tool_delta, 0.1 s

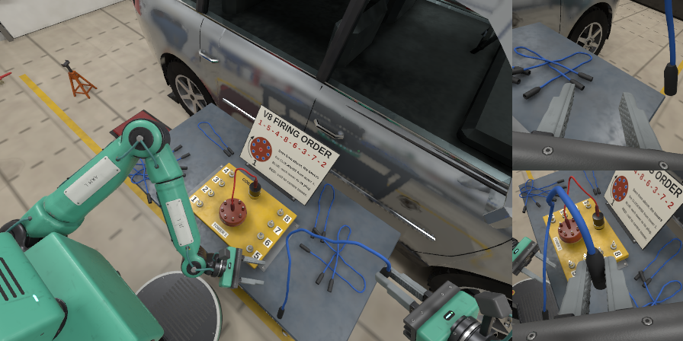R 284 481 62, -39 58 72, 86 -5 51, 15. L 57 786 109, 95 31 -10, -10 0 -99, 46. Base. Camera 1023, 5 85 53, 100 -6 0

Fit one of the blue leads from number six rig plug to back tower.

R499484501504500497485 L501499500500500500500 B500500500
